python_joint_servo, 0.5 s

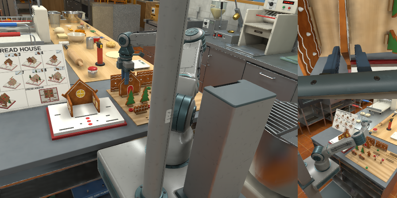R joints -129 -67 -103 89 -66 78 123, 619 -91 103, 0 0 -100, -100 0 0, 26. Torso joints 572. Base. Camera -429 406 603, 75 -47 -46, -50 -86 8
arm.servo_j([-2.249, -1.169, -1.795, 1.562, -1.158, 1.364, 2.150])
arm.gripper.move(0.026)
torso.move(0.572)
base.move(0.000, 0.000, 0.000)

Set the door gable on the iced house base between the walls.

arm.servo_j([-2.249, -1.167, -1.794, 1.560, -1.155, 1.366, 2.149])
arm.gripper.move(0.000)
